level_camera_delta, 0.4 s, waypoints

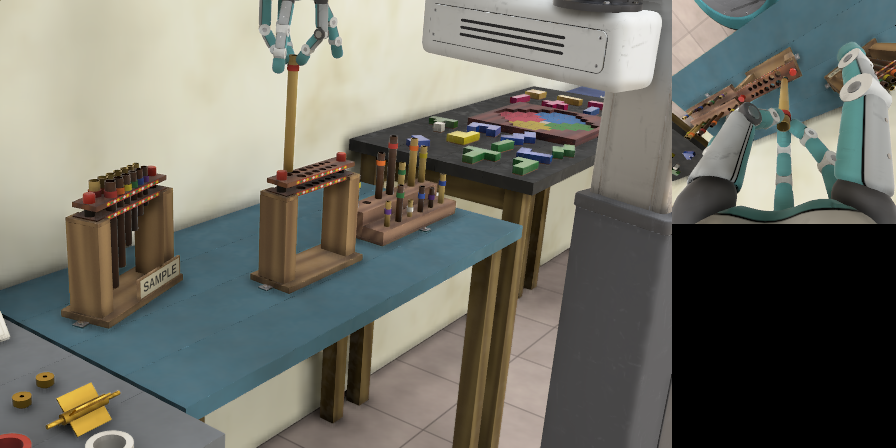R -55 233 1402, 0 100 0, -88 0 48, 11, tips 0 -14 146, 89 -29 145, 8 10 146, -8 11 146, -89 -29 145. Base. Camera 1223, 2 34 94, 100 -5 0

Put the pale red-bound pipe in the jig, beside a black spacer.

R501511499500500500489t500514491i500500500m494489493r507491493l500500500
